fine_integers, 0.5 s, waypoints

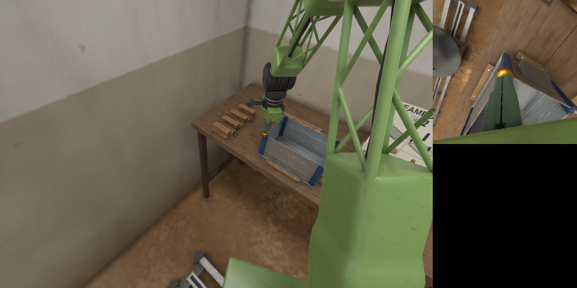R 653 189 143, 0 0 -100, 95 31 0, 0. Camera 17 217 706, 66 19 -73, 28 -96 0
65297,18885,14343,-18394,-25458,71,0

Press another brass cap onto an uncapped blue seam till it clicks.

65390,15980,15543,-19211,-24815,-96,4000
